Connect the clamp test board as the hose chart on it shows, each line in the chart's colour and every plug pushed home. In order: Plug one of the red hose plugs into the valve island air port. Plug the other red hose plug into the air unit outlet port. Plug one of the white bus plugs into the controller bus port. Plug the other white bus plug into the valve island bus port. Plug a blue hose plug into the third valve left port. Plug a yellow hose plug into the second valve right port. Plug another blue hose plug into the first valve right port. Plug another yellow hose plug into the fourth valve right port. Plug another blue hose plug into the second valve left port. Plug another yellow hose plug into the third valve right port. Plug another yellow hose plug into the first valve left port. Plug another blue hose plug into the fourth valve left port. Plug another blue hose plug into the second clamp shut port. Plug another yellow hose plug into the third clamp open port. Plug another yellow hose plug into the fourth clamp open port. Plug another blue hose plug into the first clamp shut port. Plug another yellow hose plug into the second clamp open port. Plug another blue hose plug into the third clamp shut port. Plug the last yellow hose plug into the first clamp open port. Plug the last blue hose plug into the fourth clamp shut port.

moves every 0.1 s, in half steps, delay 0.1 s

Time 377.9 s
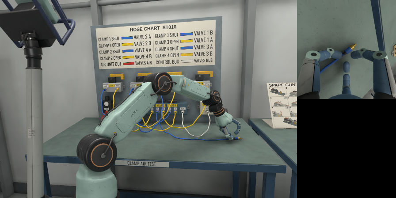C511 R610610515550587499542475413024t500480632i517510633m482510632e508529473

R504510500
R507510500500502500500
R506508501
R502508501
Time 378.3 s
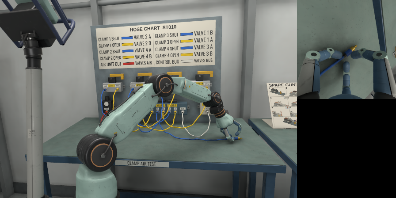C511 R612612515550587499541475412024t500480632i517510633m482510632e510531474

R500508500
R500510500
R500510500
R500508500
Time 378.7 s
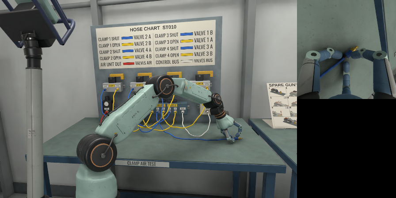C511 R612614516550587499541475412024t500480632i517510633m482510632e510532474

R500500500
hold
Rt500500501
hold
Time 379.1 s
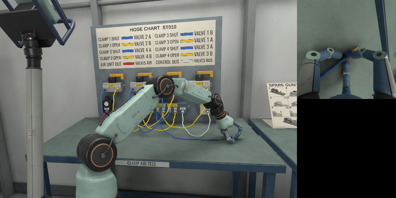C511 R612614516550587499541475412024t500480632i518510633m483510632e510532474

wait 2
R500506500t500505500i495497500m504498500
R500510500
R498514499t500505500m504498500
R498516499t500504500i495497500m504497500
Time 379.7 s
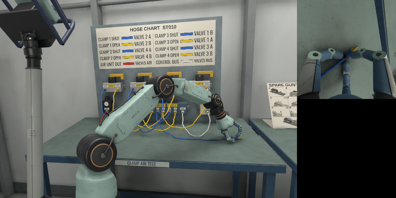C511 R612614516550586499541475412020t500483633i517510633m485509632e510532474

Rt500504500i499499500m504497500
R500518500t500504500m504498500
Rt500504500i499500500m504498500
Rt500499500i500500501m504498500
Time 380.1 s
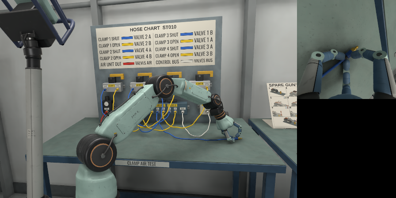C511 R612614516551586499541475412014t500488633i518510632m489506632e510532474

R501516498t500499500i500499500m500499500
R501514498t500503498i495496498m504497497
R501504498
R500492500m504497497
R500476500
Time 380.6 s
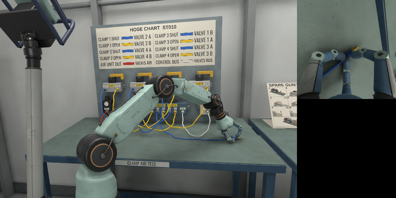C511 R612614516550586499541475412012t500489632i518510631m491506632e510532474

R496460500i497499499
R491450499
R490450501t500503498
R493468500
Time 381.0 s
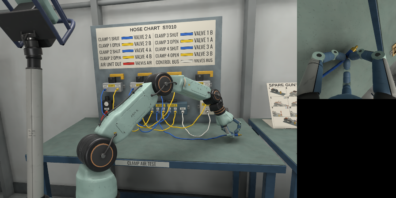C511 R611607516550587499541475412008t500489632i514508630m492506633e508529473

hold
Rt500503498
hold
R499498502498498499500
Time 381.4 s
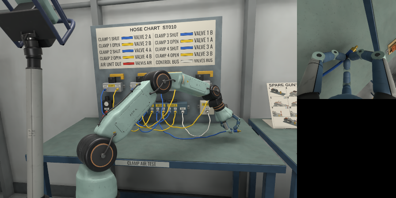C511 R610603516550587499541475412008t500489632i513508630m492506632e507527473

R495482504498492499500m504496497
R493462507499484497500
R489438510500474496500
R486424515500466493500
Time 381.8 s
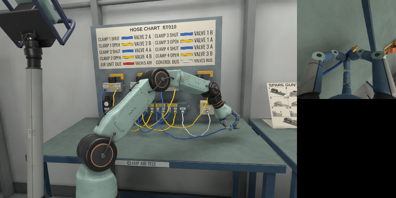C511 R609597517551586502548474416008t500489632i513508630m492506632e505524472

R485416517500462493500
R482416517499462494500
R482416517499464494500i499499500
R482416517500464493500
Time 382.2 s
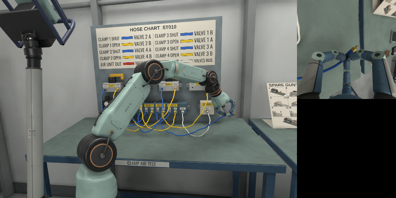C511 R605579521553583517568470433008t500489632i513508630m492506632e499516467

R478418517500462493500
R469422519500462493500t500504498
R460432520499464494500m505496497
R450436520497462493500
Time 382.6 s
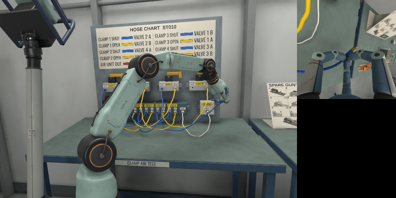C511 R600561526551581531582466455007t500490632i513507630m492506633e494509463

R438446520498462492500
R431456520500464493500
R428462521499464494500
R426468524499462494500
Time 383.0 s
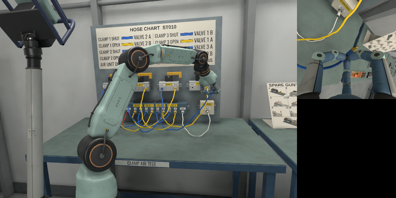C511 R585550531545578543589460480007t500490633i513507630m492506633e484502460

R429478534499462494500
R435486544499462494500
R449498560499464494500
R463508574500468496500
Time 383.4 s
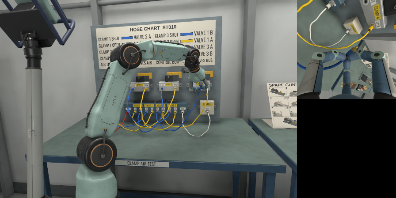C511 R570546540535577554589455506007t500490633i513507630m492506633e477499458

R478518588499478497500
R487522589500488500500i499500500
R494520574500494500500
R499514554
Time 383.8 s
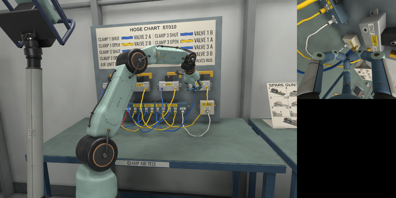C511 R566550559528577557587454519007t500490633i513507630m492506633e482504465

R502510542
R503508533
R504506524
R504504517
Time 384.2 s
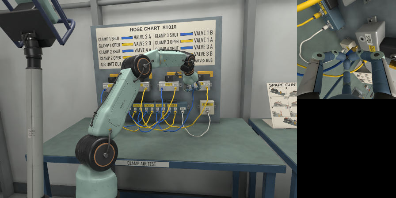C511 R567552567528577558587454519007t500490633i512507630m492506633e486510471

R502502508
hold
R499500502
hold
hold
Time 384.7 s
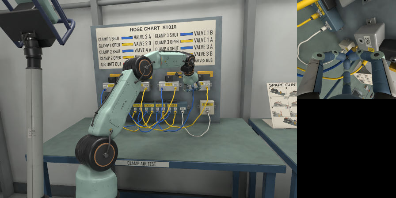C511 R567552569528577558587454519007t500490633i512507630m492506633e487511473

hold
R501500503
R500500507
R499500509
R498500511
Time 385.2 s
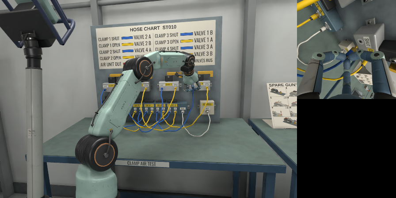C511 R567552570528577558587454519007t500490633i512507630m492506633e488512473

R500500512
R500500512
R500500512
R501498510
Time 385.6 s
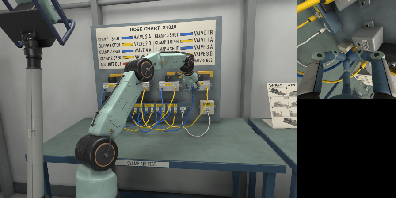C511 R567552572528577558587454519007t500490633i512507630m492506633e489514475

R503496511
R501496510
R501496510503498499500
R500498512508498498500t500504498m506496496
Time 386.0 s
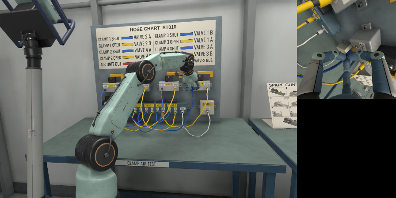C511 R568552574528577558587454519007t500490633i512507630m492506633e490516477

R501502513513498499500t500505497i499499499m507495495
R500504514t500506497i498499499
R502504515t500506496i497498498m508494494
R503504518t500507496m509494494
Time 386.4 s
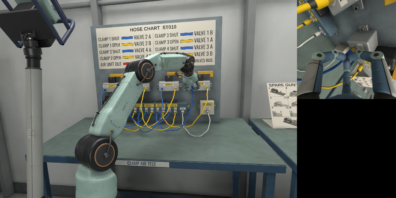C511 R568551576528573563586452517006t500490632i511507629m492506633e489515476

R504504517i497498499m510494493
hold
R499502516t500509495i497498498m511493492
R497500517
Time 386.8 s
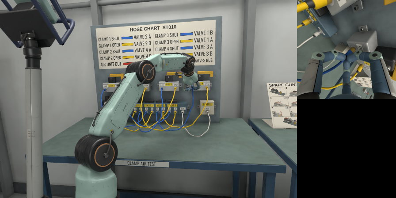C511 R568552576528573563586452518004t500489632i508505628m491505633e490516476

R499502516t500510495i498499498m512492491
R501504517t500510494i498499499m513492490
R502506515t500511493i497498498m514491489
R500504519
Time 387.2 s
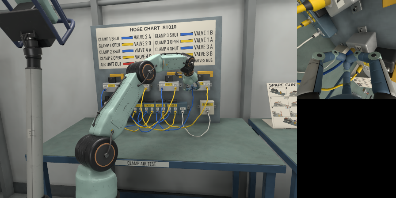C511 R568552577528573563586452518003t500490632i507504627m492506633e490516477

R501504524
R502506527503500499500
R502506532
R502504508500500500500
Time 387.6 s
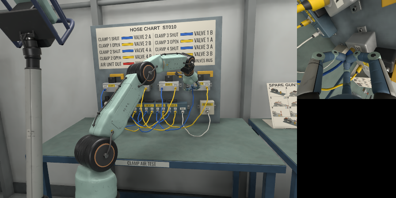C511 R568551577528573563586452517002t500490631i506503626m491506632e491517477

R500506507
R499506509
hold
hold
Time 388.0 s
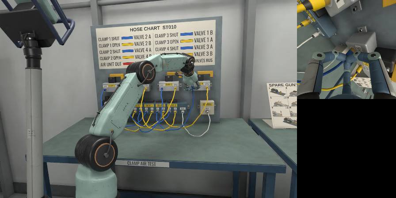C511 R568551577528573563586452517002t500491632i506504627m492507632e490516477

hold
R497504505
R497504501
R498502496
R497500493i497498498m514489489
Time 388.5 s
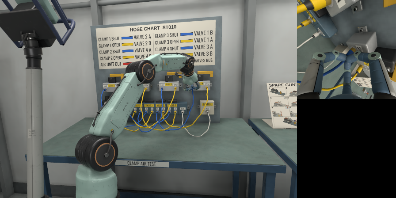C511 R568552577528573563586452517002t500492632i506504627m492507633e490515476

hold
hold
R499500497t500510493i496497497m515488488
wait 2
R500500500t500509494i497497498m513489489
Rt500501497i501500501m505494494
Rt500493499i507503504m495500498
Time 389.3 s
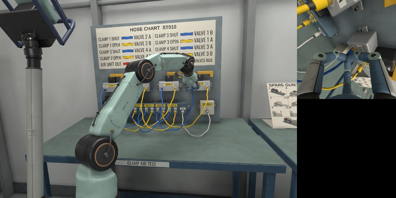C511 R568552576528573563586452517001t500492633i507504628m493507634e489515476

R499500494t500490500i509505505m492502499
R497500489t500490501m491502500
R499498487i506504503m491502501
R499492487t500497500i504502500m495502500
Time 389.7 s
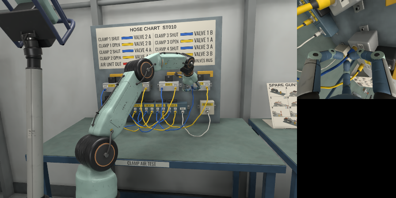C511 R567552575528573563586452517018t500482633i515508633m485509633e489514475

R498484485i502501500m498501500
R495468474
R494458464t500495500i505503500m496503500
R493462458t500486503i515509506m486508506
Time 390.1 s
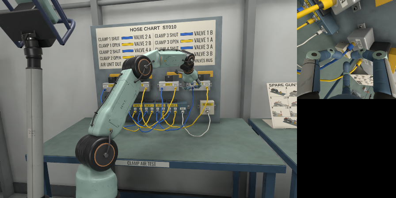C511 R567546570528572563586452517024t500480633i517510633m482510633e487511472

R491468454500500500500t500483509i517510511m484510511
R478468441t500483512i514508511m486508511
R461466426i509505507m491505507
R439474424t500495504
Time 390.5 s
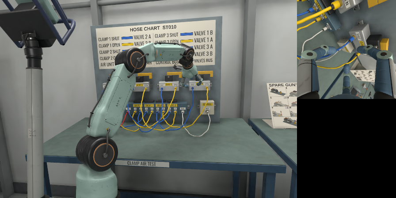C511 R563539559528572563586451517063t500461643i535520644m466520643e480503465

R425486432t500498501
R420492436t500500499
R422496440t500499500
R437496454t500499500
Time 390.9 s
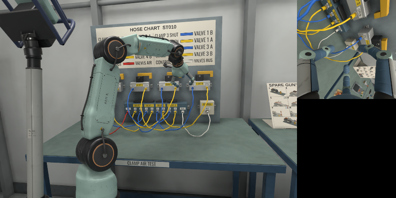C511 R546536544529572564586451517069t500458645i537522645m463521645e463493451

R456498468
R481500486
hold
hold
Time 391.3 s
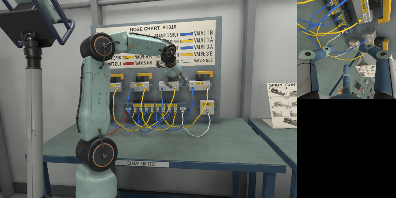C511 R538535538528572563586451517070t500457645i537522645m463521645e453490444

R500500500
hold
hold
hold
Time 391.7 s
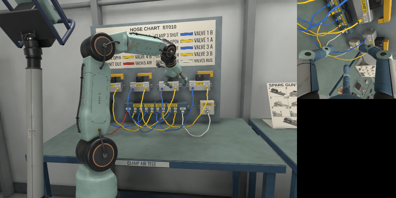C511 R538535538528572563586452517070t500457645i537522645m463521645e453490444

hold
hold
hold
hold
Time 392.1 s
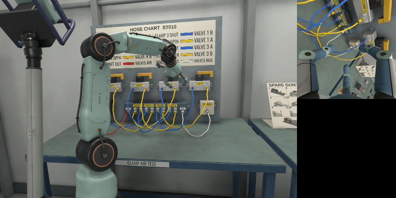C511 R538535538528572563586452517070t500457645i537522645m463521645e453490444

done
